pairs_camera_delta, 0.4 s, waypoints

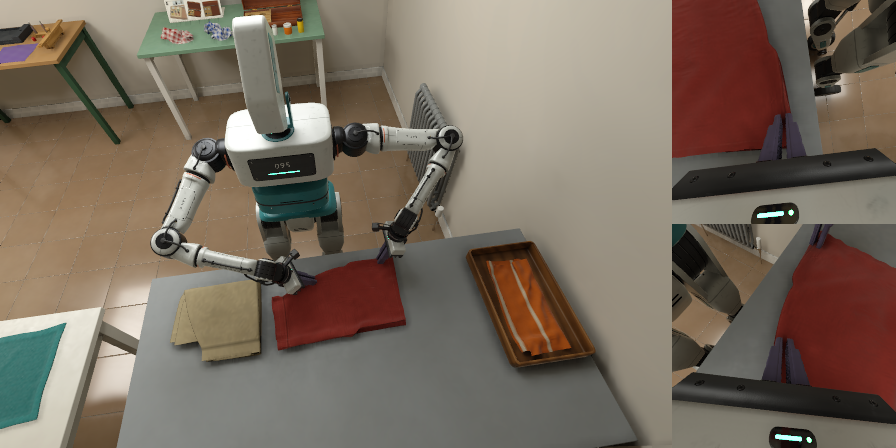R -90 212 1224, 50 27 82, 48 70 -52, 7. L 174 137 1270, -22 59 78, -12 -81 58, 8. Base. Camera 1143, -4 -57 -82

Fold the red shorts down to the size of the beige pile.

R: position x=-40 y=+26 z=-16 rotation rx=-0.2 ry=-2.1 rz=-3.3 grip=+1 | L: position x=+0 y=+2 z=+3 rotation rx=+0.2 ry=+0.0 rz=+0.0 grip=+1 | base forward=-1 left=+0 turn_left=+0.0
